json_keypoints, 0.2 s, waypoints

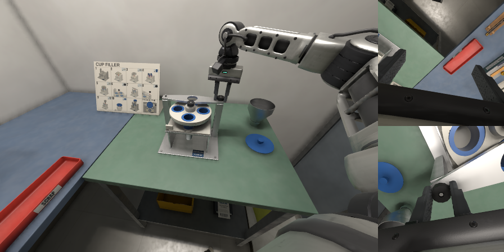R 505 -323 217, 0 0 -100, 66 75 0, 29. L 288 184 475, 0 0 -100, 0 100 0, 110. Base. Head -22 40. Camera 119 -31 458, 71 -28 -64, -37 -93 0
{"right": {"points": [505.3, -323.3, 337.4, 489.4, -341.3, 217.3, 521.6, -304.9, 217.4]}, "left": {"points": [287.6, 184.5, 594.9, 287.5, 249.4, 474.9, 287.6, 119.4, 474.9]}, "base": [0.0, 0.0, 0.000], "head": [-0.378, 0.697]}

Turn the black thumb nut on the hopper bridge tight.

{"right": {"points": [504.8, -323.5, 337.5, 495.1, -322.8, 217.5, 515.1, -324.1, 217.5]}, "left": {"points": [286.9, 184.2, 595.6, 286.9, 249.2, 475.6, 286.9, 119.2, 475.6]}, "base": [0.0, 0.0, -0.001]}
